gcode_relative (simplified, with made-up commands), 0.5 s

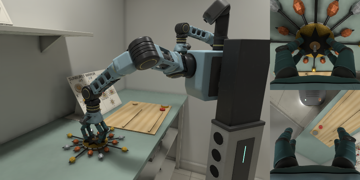R 323 39 334, 0 0 -100, 0 100 0, 112, tips 19 -66 131, 19 66 131, -19 66 131, -19 -66 131. L 127 613 36, 2 -2 -100, 69 73 0, 56, tips 18 36 131, 19 -36 131, -19 -36 131, -19 36 131. Base. Camera -693 732 464, 91 -35 -24, -36 -93 1

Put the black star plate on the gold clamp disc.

T2 G91 G1 X-0.2 Y-0.1 Z-0.6 A0.3 B0.4 C0.0 S41.5
T2 M100 (index) 0.0 -1.1 -0.1
T2 M100 (middle) 0.0 -1.0 -0.2
T2 M100 (ring) 0.0 1.0 -0.3
